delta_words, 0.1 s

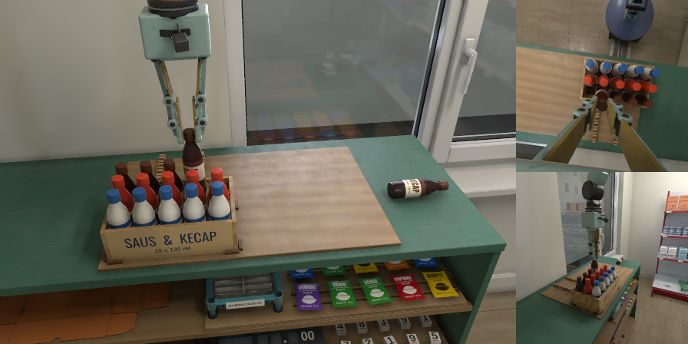R -152 412 791, 0 100 0, -99 0 -10, 24. Base. Camera 647, -1 55 84, 100 2 0

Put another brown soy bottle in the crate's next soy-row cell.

R down 28 tipaway 0 close 24 B500500500
